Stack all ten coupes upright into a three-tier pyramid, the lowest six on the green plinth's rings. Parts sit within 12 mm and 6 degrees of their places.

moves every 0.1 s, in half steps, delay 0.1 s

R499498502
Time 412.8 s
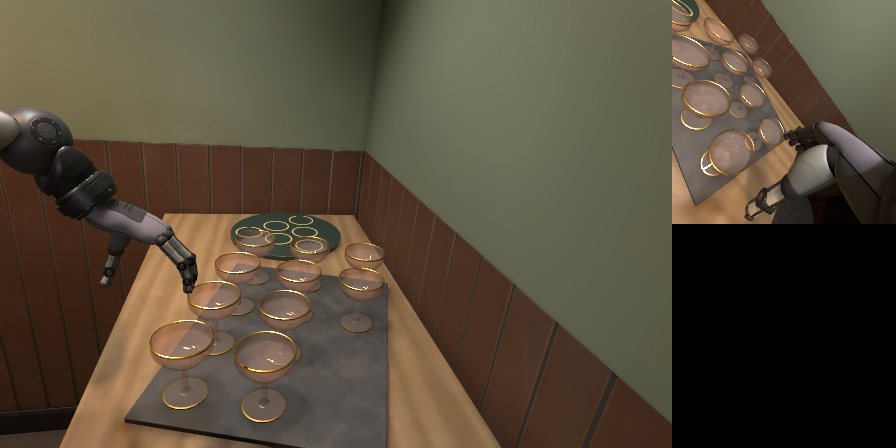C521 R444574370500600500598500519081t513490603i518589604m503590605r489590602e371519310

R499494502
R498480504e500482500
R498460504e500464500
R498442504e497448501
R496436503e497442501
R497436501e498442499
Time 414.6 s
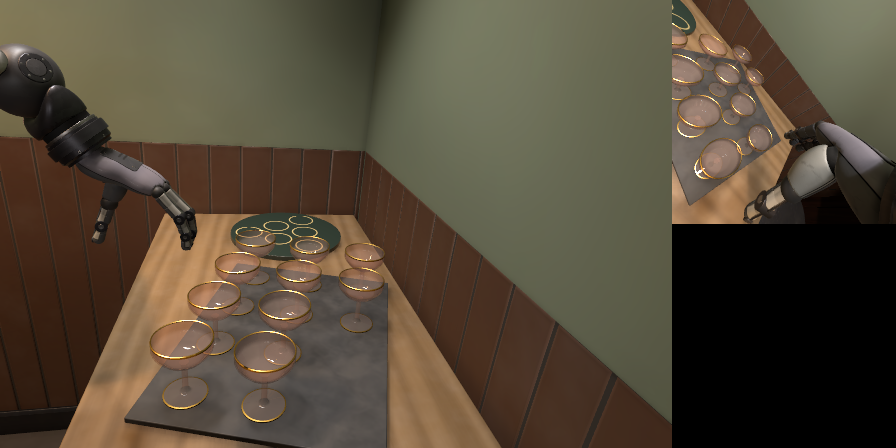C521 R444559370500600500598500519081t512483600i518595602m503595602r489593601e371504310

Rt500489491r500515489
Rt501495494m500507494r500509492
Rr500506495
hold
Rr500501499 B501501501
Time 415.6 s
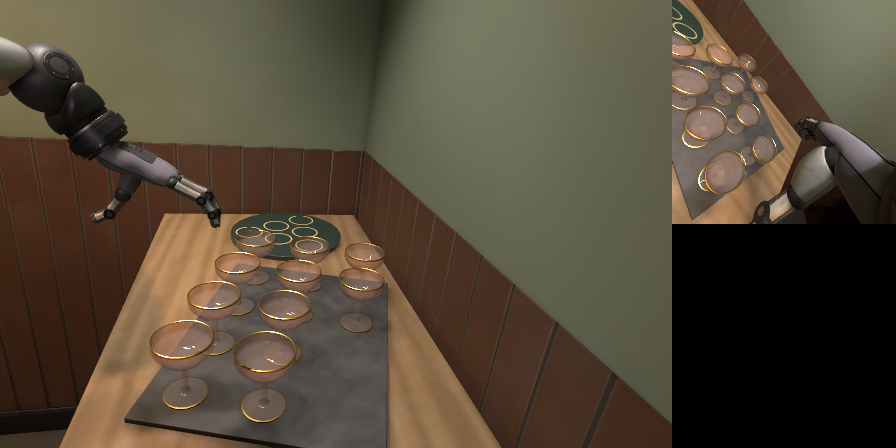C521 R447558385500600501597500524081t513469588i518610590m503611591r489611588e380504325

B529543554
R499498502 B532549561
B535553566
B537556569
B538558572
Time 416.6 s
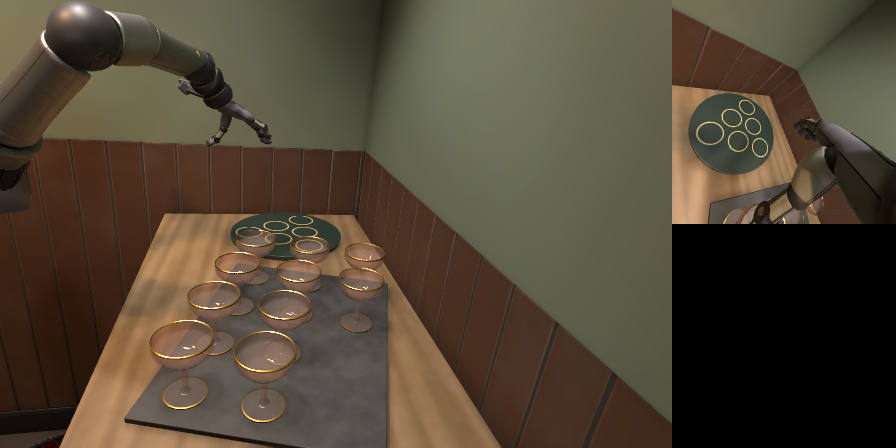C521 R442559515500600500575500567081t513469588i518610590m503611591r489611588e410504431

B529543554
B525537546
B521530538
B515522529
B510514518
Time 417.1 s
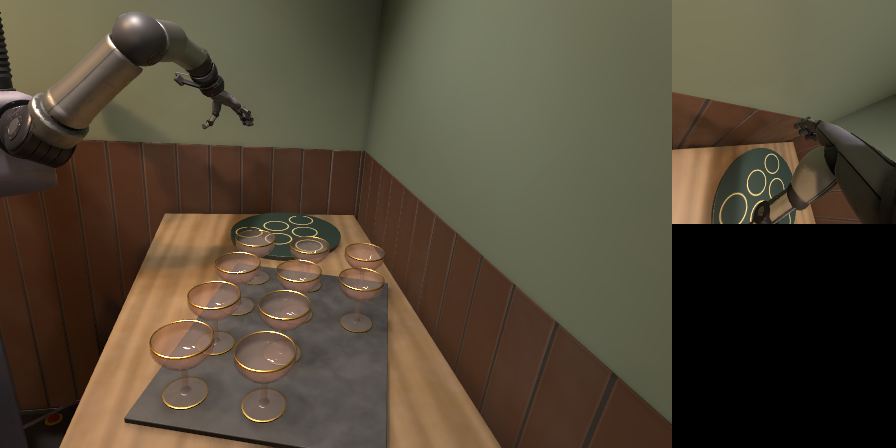C521 R424559560500600500562500579081t513469588i518610590m503611591r489611588e409504468

B504506508
hold
hold
hold
hold
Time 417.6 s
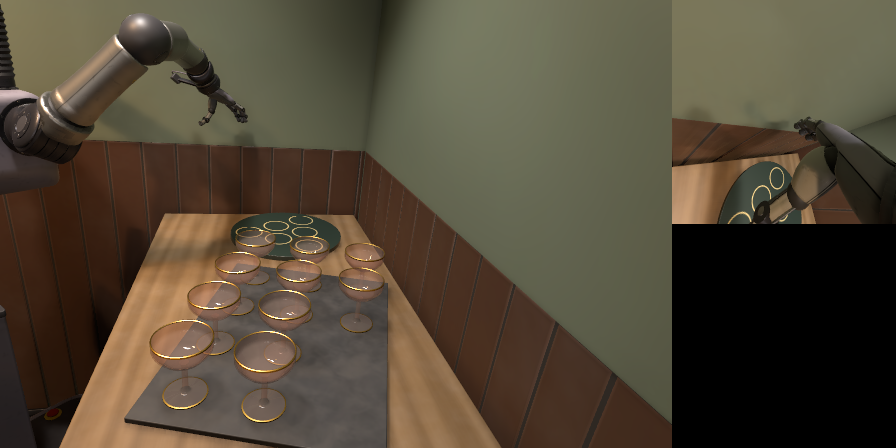C521 R422558564500600500560500580081t513469588i518610590m503611591r489611588e408504471

hold
hold
hold
E499500
E486501
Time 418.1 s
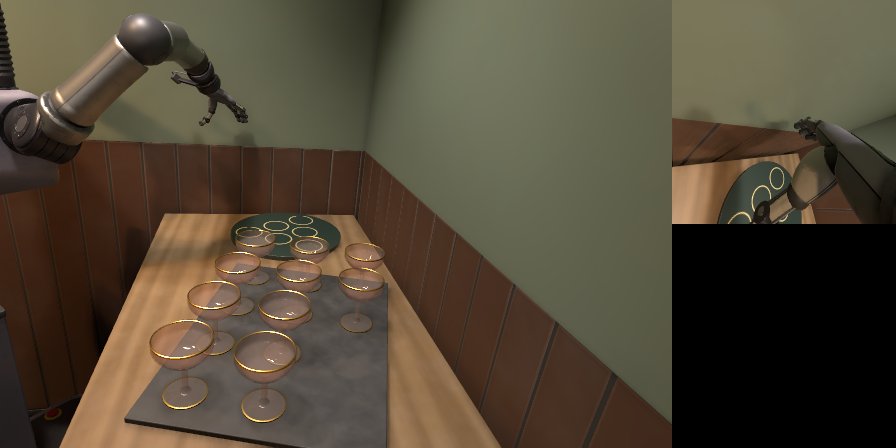C521 R421559565500600500560500580081t513469588i518610590m503611591r489611588e408504471

E460502
E426504
E394506
E369507
E356508
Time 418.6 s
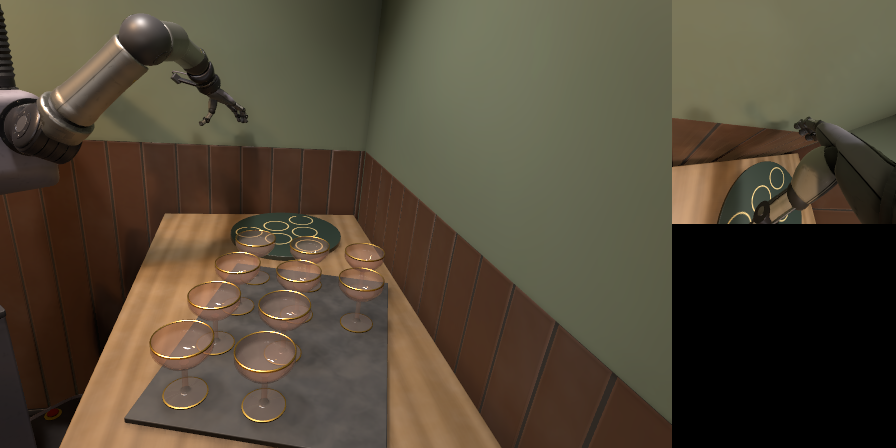C521 R421559565500600500560500580081t513469588i518610590m503611591r489611588e408504471

E355508
E368508
E392506
E426504
hold
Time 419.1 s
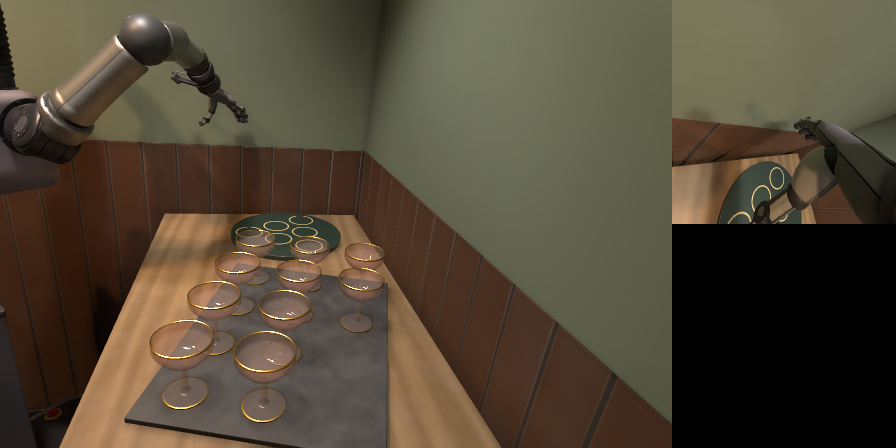C521 R421559565500600500560500580081t513469588i518610590m503611591r489611588e408504471

hold
hold
hold
hold
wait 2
R508498479t500506506i500490507m500492507r500492507
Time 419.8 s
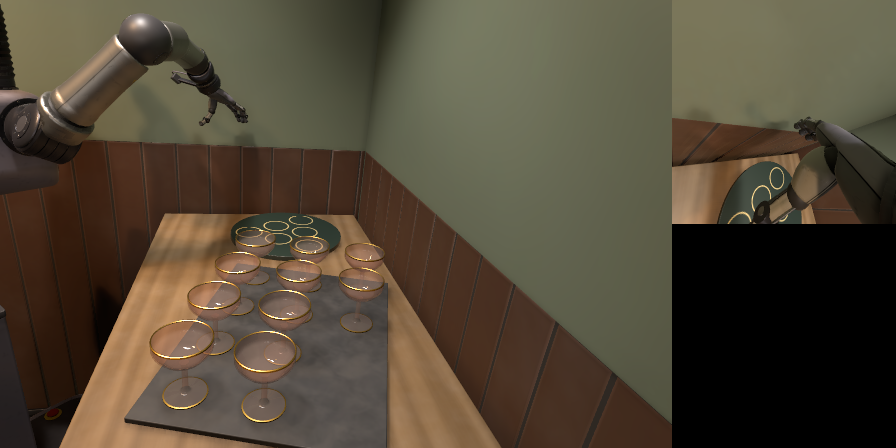C521 R421559565500600500560500580081t513469588i518610590m503611591r489611588e408504471

R518498451t500511510i500488509m500488509r500488509
R534498416t500511509i500489508e520530413
R544500389i500495504m500494504e536564386
R551502373t500502502i500498501m500499500e548602371
R554506366t500508503i500491503m500495501r500499501e550636371
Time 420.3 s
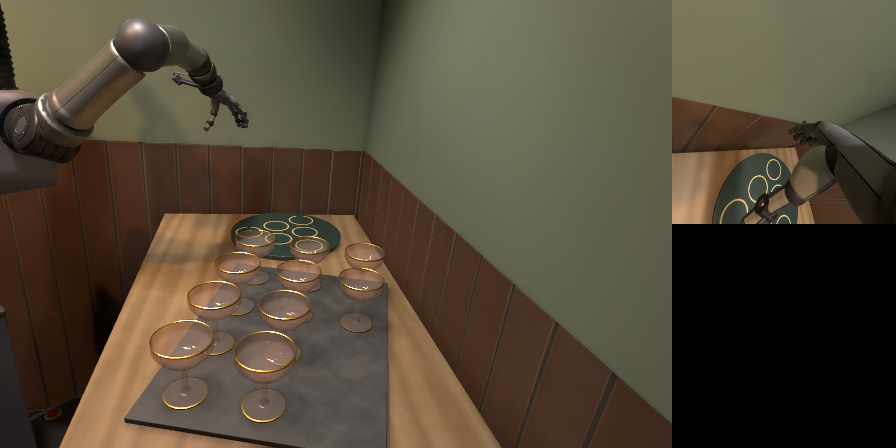C521 R427558552500600500560500580081t513480598i518598599m503599600r489599596e413512455

R556508364t500497498i500499500m500499501e539658381
R554510364498502500500t500499499e526672396
R554514364t500507502i500497502m500498501e507670408
R556518362t500498499i500502499m500501500e489662425
R558524362t500503501i500499500m500499500
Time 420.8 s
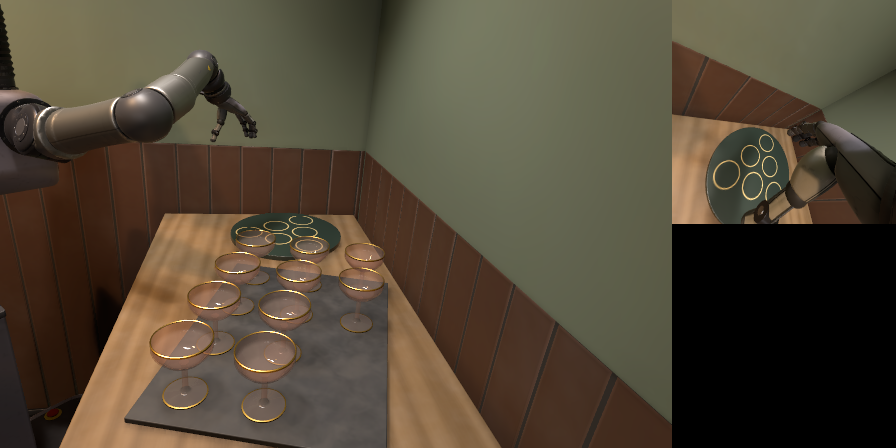C521 R438560526500600501560500580081t513485600i518594601m503597601r489599597e418543434

R558528362498502500500t500496498i500504498m500502499e462628439
R556534364m500501500
R556540364498504500500
R554548368
R551560373
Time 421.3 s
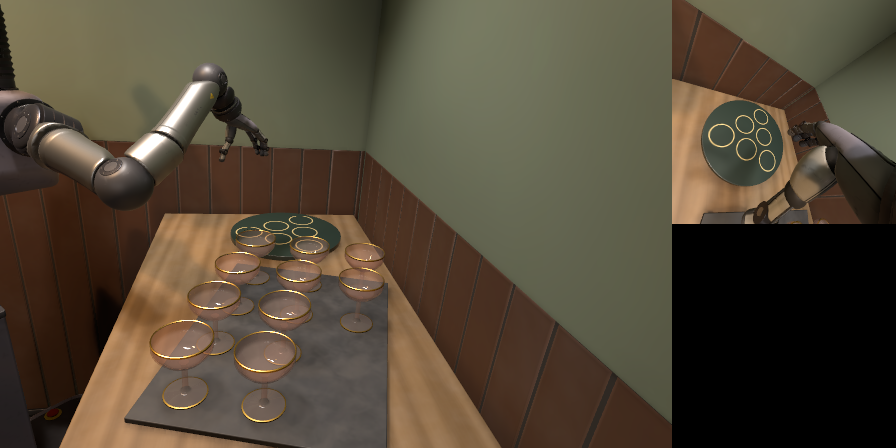C521 R450566499500600501561500579081t513482598i518597599m503598600r489599597e410567423

R549576383
R544590393
R537604412
R527610434498502498500e441562486
R515598459
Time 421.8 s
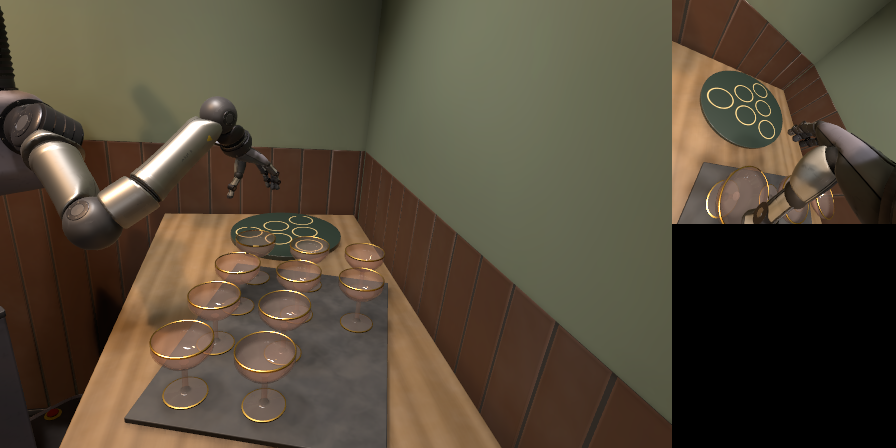C521 R459583478500600501561500579081t513481598i518598599m503598601r489599597e398581418

R508578479
R503550492
hold
hold
hold
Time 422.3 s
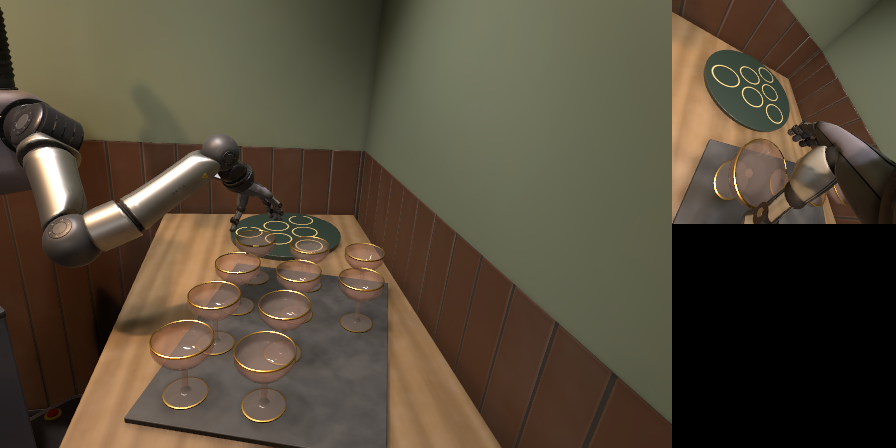C521 R460595474500600500562500578081t513481598i518598599m503598601r489599597e393585417

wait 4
R498498504
hold
hold
hold
R500518502
R500540502500500502500t500503502i500497502m500495503r500496503
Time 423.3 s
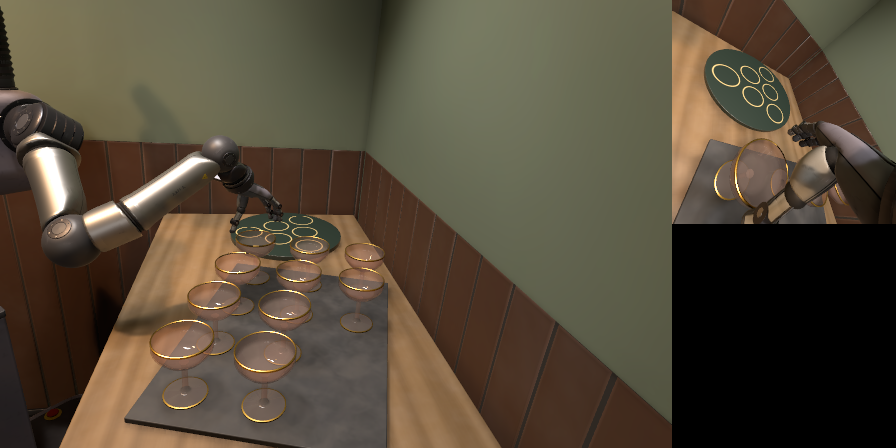C521 R460596474501600500562500578081t513481598i518598599m503598601r489599597e393585417

R500556502i500496503m500494503r500495503e484518501
R500556502t500503502i500496503m500494503r500494503e482520503
R500542502i500495503m500494502r500494503
Rt500502501i500493503m500495502r500495502
R498510502t500502502i500493503r500495501
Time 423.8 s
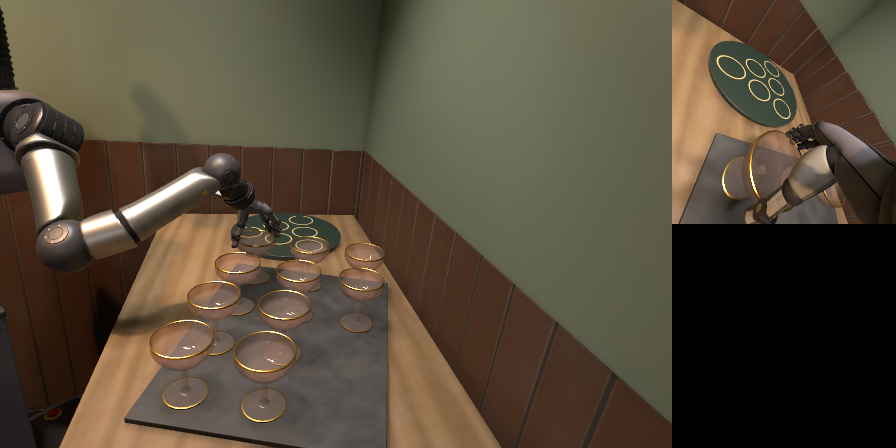C521 R460605474499600500562500578081t513485601i518591603m503590604r489591602e390588418

R498504502t500503502i500499501m500496501r500495501
Rt500505502m500494500r500494500
R498502502t500502501r500494500
Rt500503501i500498501m500501500r500497500
Rt500513504i500492503m500498501r500499500
Rt500526505i500487504m500494501
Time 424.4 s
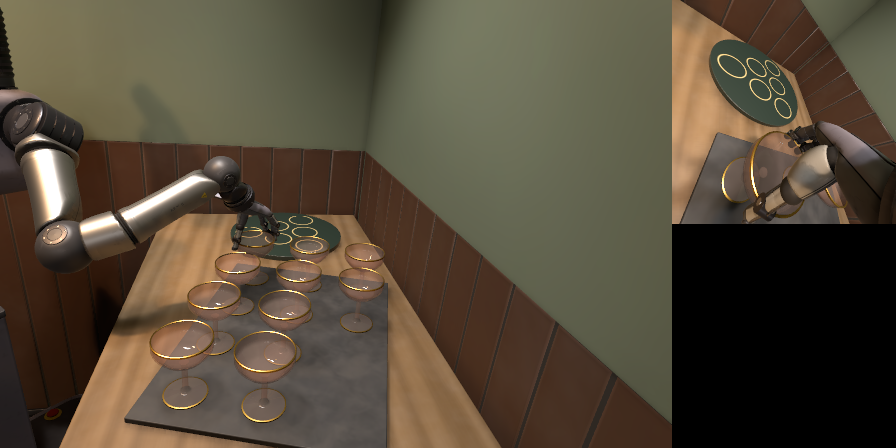C521 R460605474500600500562500578081t513486602i518590604m503587605r490583602e390589418

Rt500533504i499483504m500490501
Rr500494501
Ri499483504m501489501
R502500504m501489500
R503484510
R504464522
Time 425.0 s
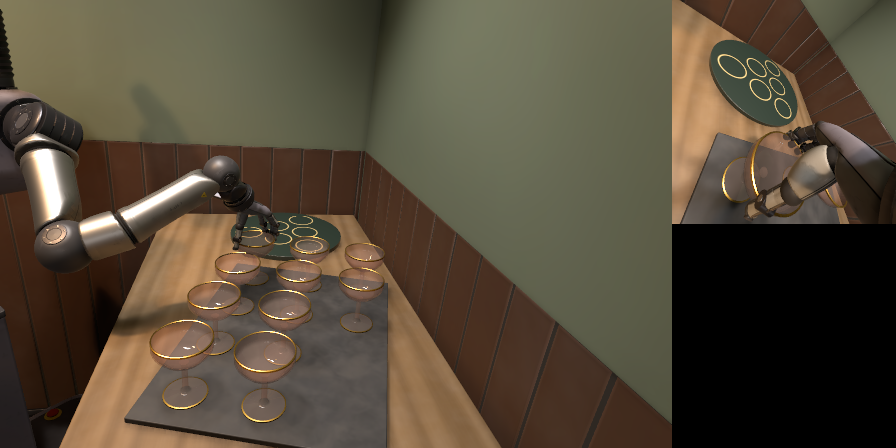C521 R460605474499600500562500578081t513489603i518588605m503586606r489583602e390588418

R512452555
R517450590e570454523
R523460620
R528470636500500500500e592406533
R529480645
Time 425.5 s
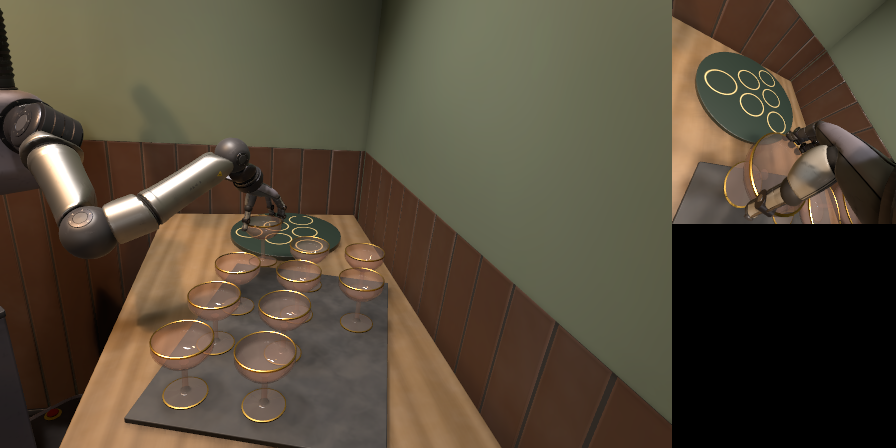C521 R464597490499600500562501578081t513489603i518586605m503586605r489583602e403579421

R529486649500500502500
R529492649
R531494647
R533496645
R533496645
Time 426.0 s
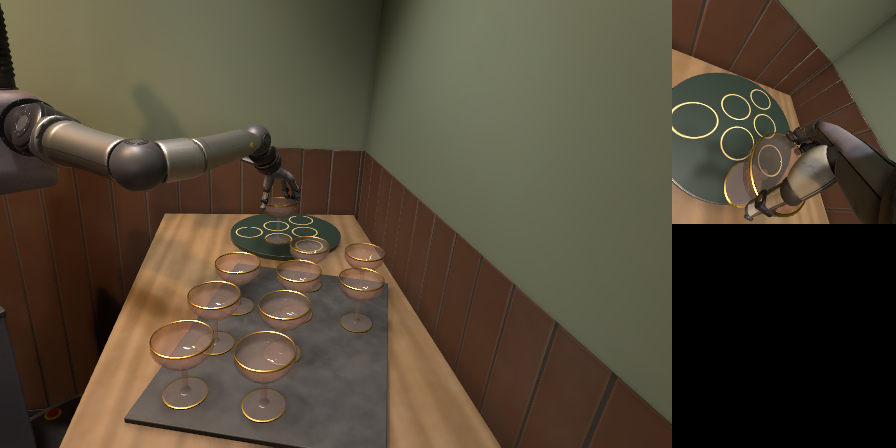C521 R470596519498600499562502579081t513489603i518586605m503586605r489583602e419546436

R531498649502500500500
R529498653i498486503r501495501
R529500657
R527502656
R525502652
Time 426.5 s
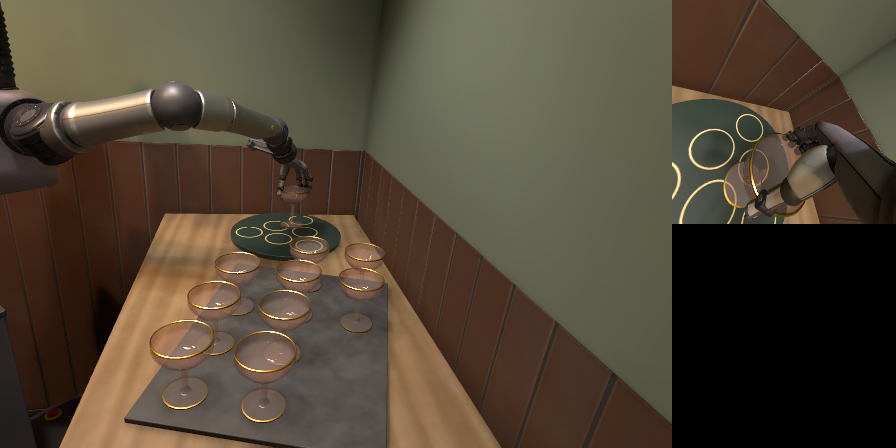C521 R477596547497600499562503578081t513489603i518587605m503586605r489583603e425532468

R524504642
R517506618
R512508587
R504506552
hold
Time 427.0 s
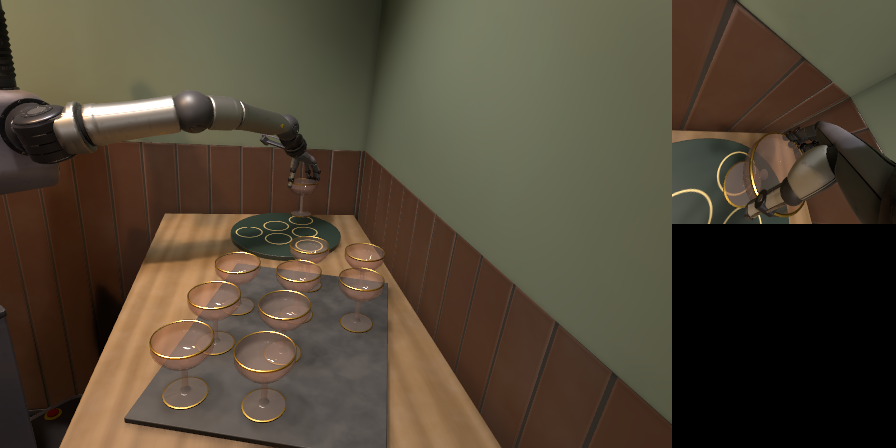C521 R481597569497600499562502579081t513489603i518587605m503586605r489583603e422540493

hold
hold
hold
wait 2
Rt499530504i497486503m502489501r502495500
R496496496
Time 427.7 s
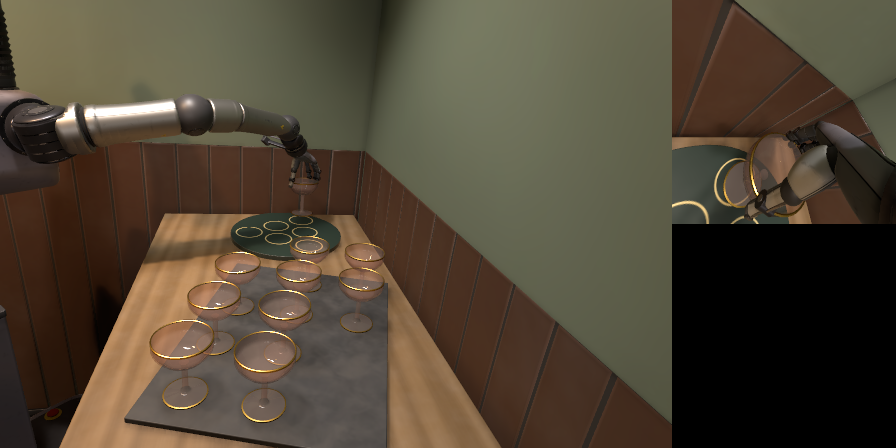C521 R481598570497600500562502579081t513489603i518587605m503586605r489583603e421541495

hold
hold
R496496498
hold
R496496500
hold
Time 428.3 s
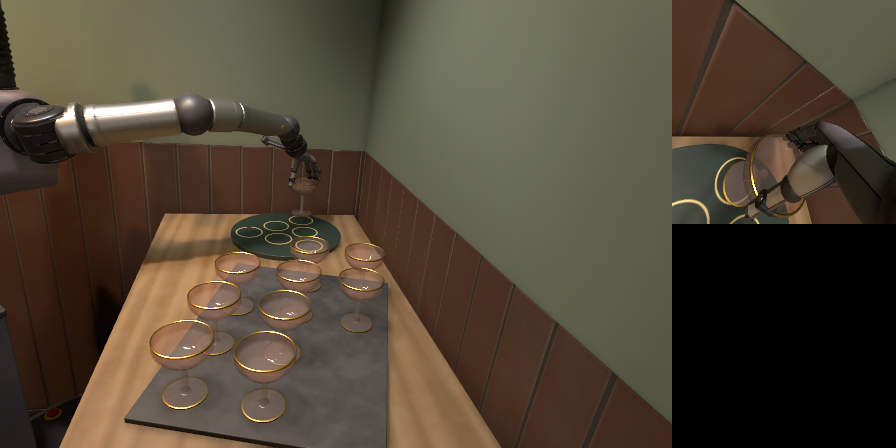C521 R481597569497600500562502579081t513489603i517587605m503586606r490583602e422541494

R496498500
R496508502506500500500
R496520504512502499500
R496528504
R496530502
R496524500504500500500t500530504i498487503m502489500r501494501
R496518500
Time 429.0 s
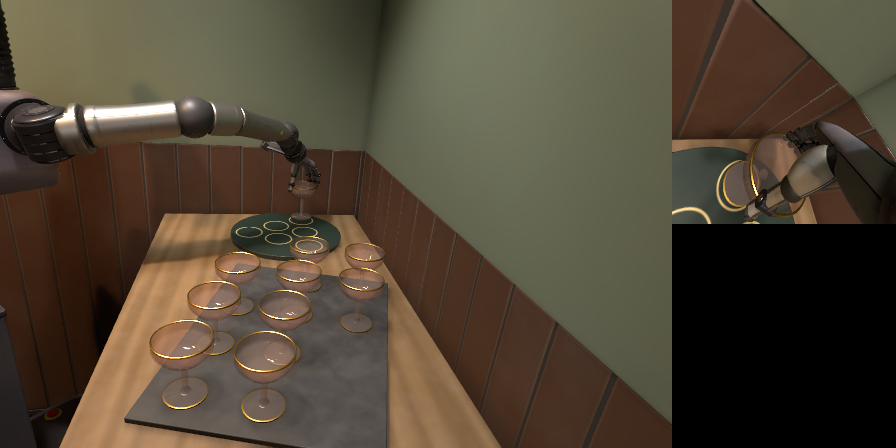C521 R481602570498600505562497578081t513489603i517587605m503586606r490583602e422542493

R496510500
hold
hold
hold
Rt500515503i499494501m501495500r500497500
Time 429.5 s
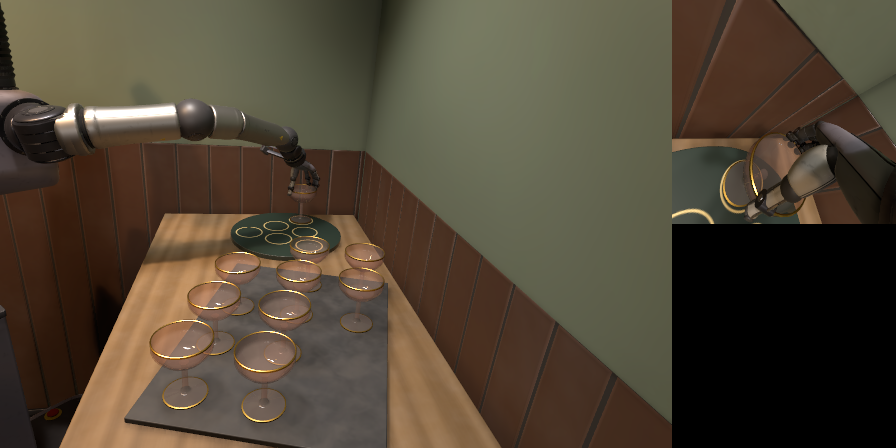C521 R481604570497600506562497578081t513489603i518587605m503586606r490583603e423543493

R498502498500498500500t501500500i500501500m500499500r500499500
Rt500499499m500502500r500502500
Rt500498499i500503499m500503500r500503500
R498500502498498500500t499498498i500504498m500505499r500505500
Rt500494496i500510494m500510495r500513496
Rt498493496i500509495r500512495
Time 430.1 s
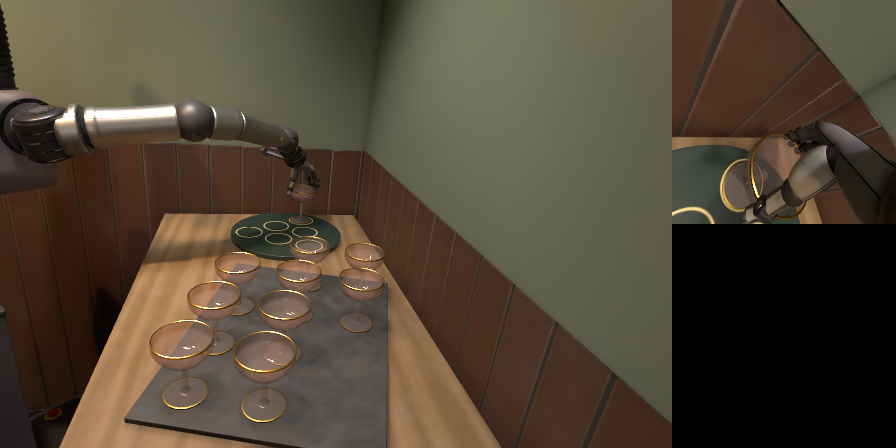C521 R481604570497600506561497579081t513484601i518589604m503590605r489587602e423544493

R498492500t499494496i500508495m500507496r500510495
R496470500496502498500t501499499
R496446494492502495500t501502501i500503497e498472494
R490426471490502495500i500503498
R484418439492498495500i500503498
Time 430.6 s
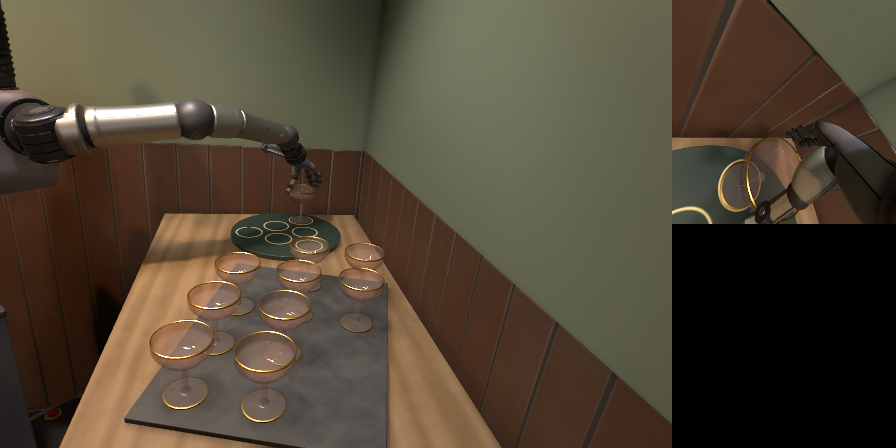C521 R481600570498600503561499579081t513480598i517595602m503598601r489599597e422540492

R479428400494496498500i500503497
R473446372498492498500i500503497
R468466357500492500500i500503497
R465480353500490502500i500503497e498500331
R463488351500490502500i500503497
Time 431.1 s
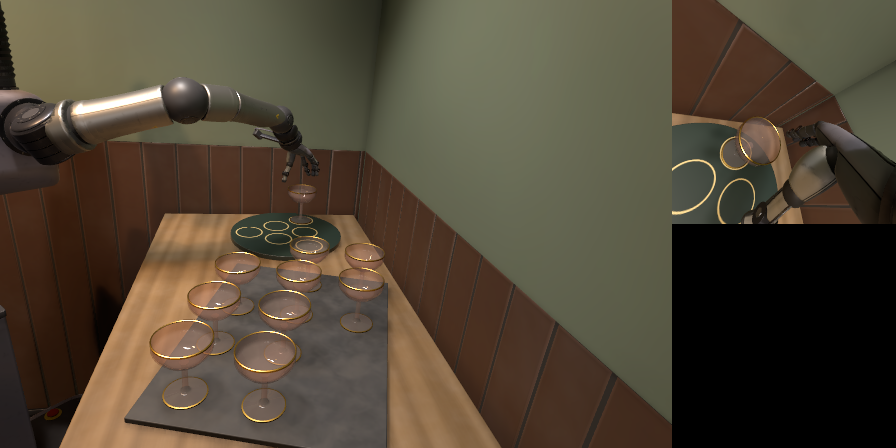C521 R478588549501600500559499581081t513481599i517595602m503598601r489599597e424530465

R465494351500488502500i501503497
R465498349500488500500i501503497
R463502353498488500500i501503497
R462504357498488502500i500503497e455656374
R465504355498488502500i500503497e443668402
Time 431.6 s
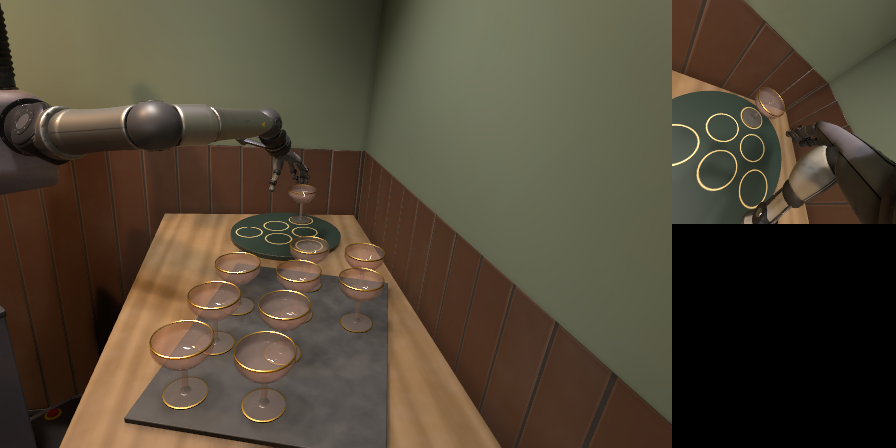C521 R472587519501600501553499585081t513481598i518595602m503598601r489599597e419548434

R469504349498490500500i500503497e432658421
R471504343498490500500i500503497
R472504341498492500500i500503497
R470506341498490502500i500503497
R469508343498490502500i500503497
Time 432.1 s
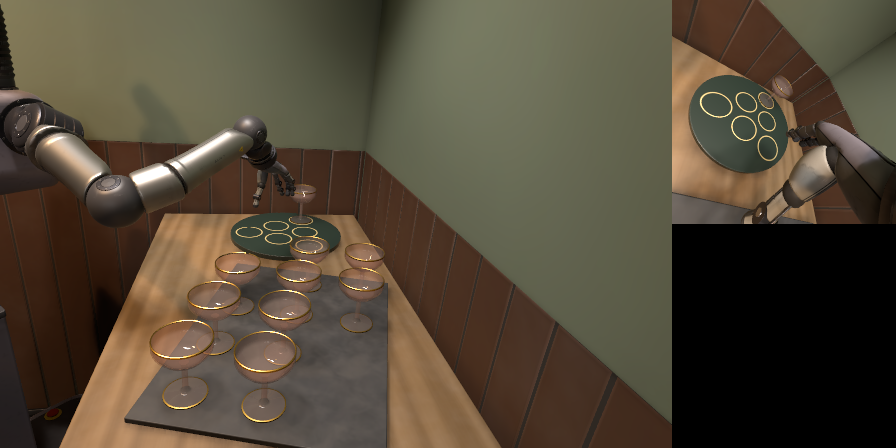C521 R466588491500600501547499588081t513481598i517595602m503598601r489599597e405574422

R469510343498490502500i500503497e430562471
R469510343498490500500i500503497e434552475
R469514345498490500500i500503497e439540477
R469518351498492500500i501503497e443532480
R470524359498492502500i501503497e446516474
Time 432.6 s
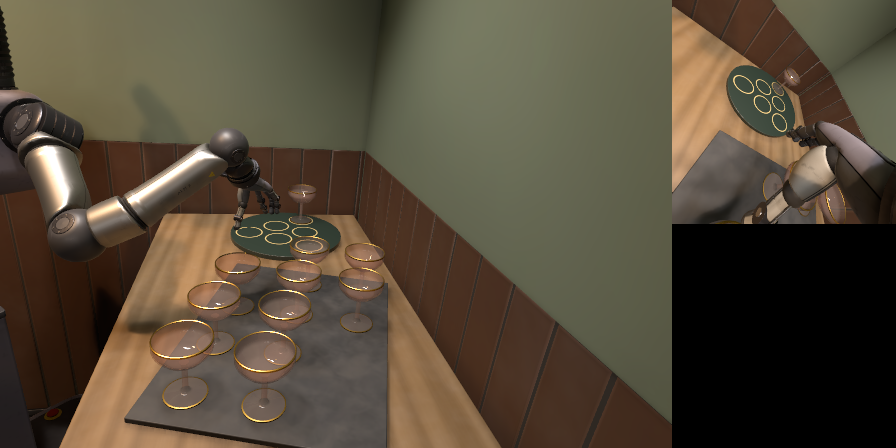C521 R460590462501600501541499591081t513481598i517595602m503598601r489599597e392585417

R476528388i501503497e450500470
R482530418i500503497
R489522453i500503497
Ri500503497
Ri500503497
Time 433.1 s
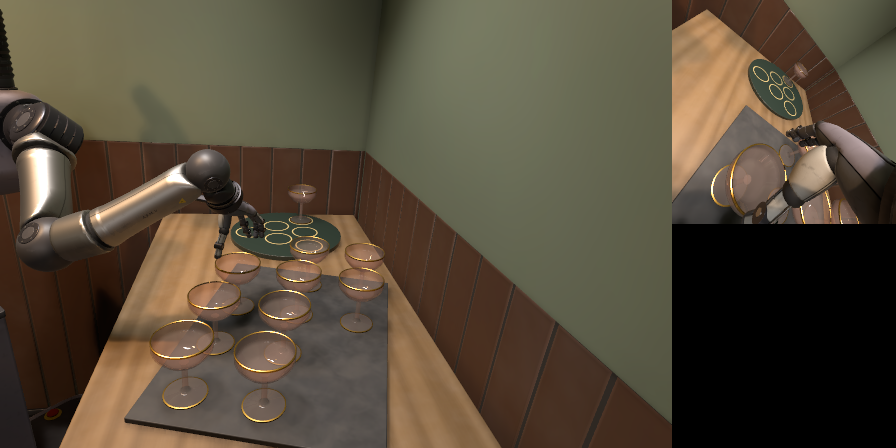C521 R456595443500600501538499593081t513481598i518595602m503598601r489599597e385585413

Ri500503497
Ri500503497
Ri500503497
Ri500503497
Ri500503497
R500500504i500503497
R502500506i500503497
Ri501503497
Ri501503497
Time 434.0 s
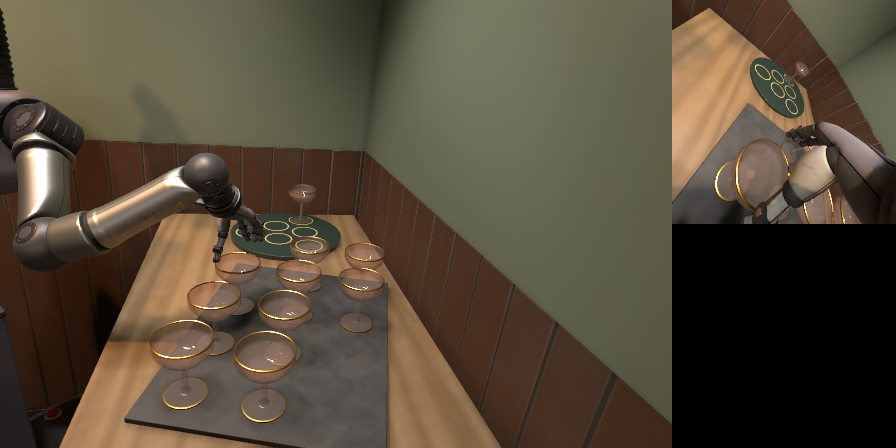C521 R456596443500600500538500592081t513481598i517595602m503598601r489599597e385585413

Ri501503497
Ri500503497
Ri500503497
Ri500503497
R500508502i500503497
R502528502i500503497
R504548502498500500500t500505503i500490504m500494503r500495503
R502558502
R500552502r500495503
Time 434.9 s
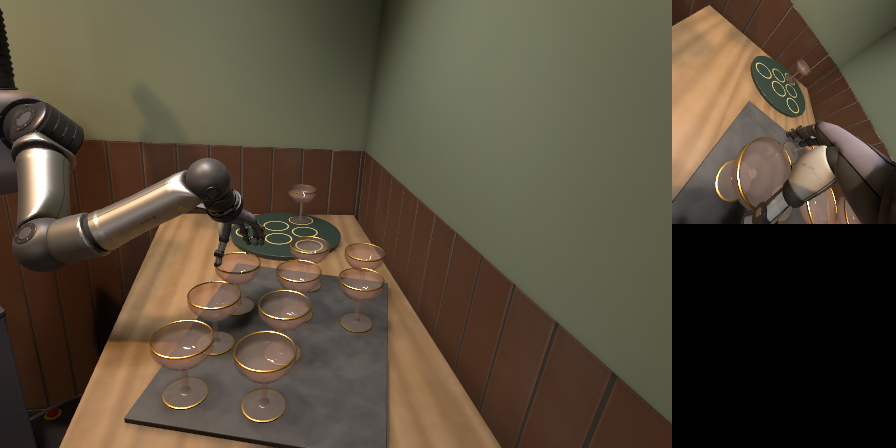C521 R457601443500600500538500592081t513482600i517590604m503596602r489597598e383586413

R500534502t500504502m500495503r500495503
Rt500505502i500501500m500496502r500495502e496512506
Rt500501500m500495501r500495502
R500508502500500500500m500495500r500495501
R500508502i500499500m500495500r500494500
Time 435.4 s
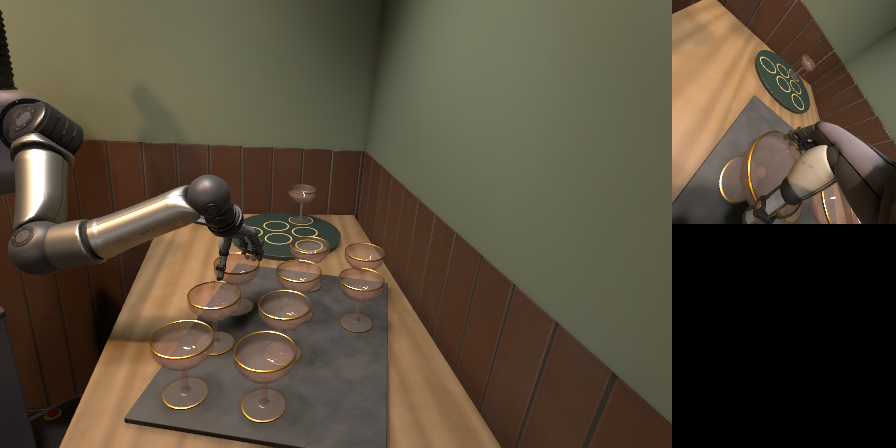C521 R457606443500600500538500592081t512484601i518589604m503588605r489589602e382588413

Rm500495500
Rm500495500r500496500
Ri500499500m500495500r500495500
Rm500499500r500497500
Rt500512503i500494502m500497500
Rt500523505i500488503m500494500
Rt501531505i500482504m500491501
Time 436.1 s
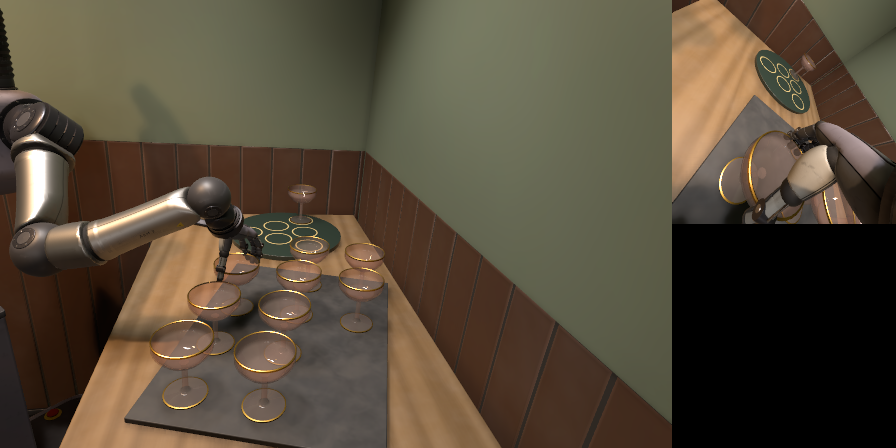C521 R457606443500600500538500592081t513486601i517588604m503583605r490581602e382588413

R500494506t500528504m500489501
R501476516t500526503m500488500r500499500
R503462538500498500500i499482504
R505454575500492500500r500494501
R504458609500486500500e547480514
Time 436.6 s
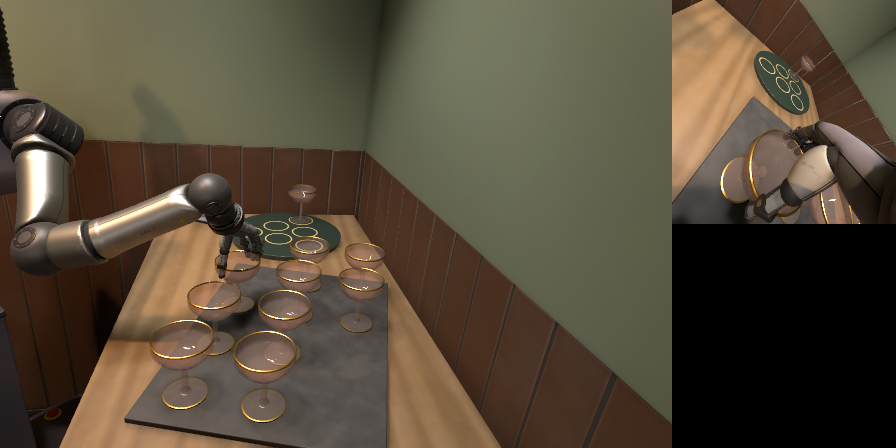C521 R457603446500600500538500593081t513489602i518589604m503584605r489581602e384587413

R504468635500480500500e559478520
R505476647500476502500e566472525
R507482651500474502500e570464527
R507486651500472502500t497525503i500482504m501487500r501496500e576454532
R507490653500472500500e580442536
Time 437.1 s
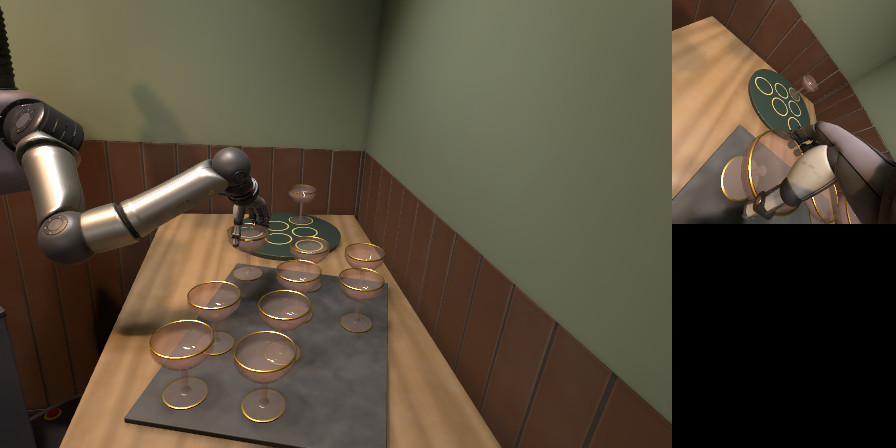C521 R459598471499600500524501597081t514488603i517589604m503584605r489580602e397581418

R507492653500472500500e583428542
R507492653500472500500t497526503i499480504
R507494651500472500500
R507496651500474500500
R507496649500474500500e577328596
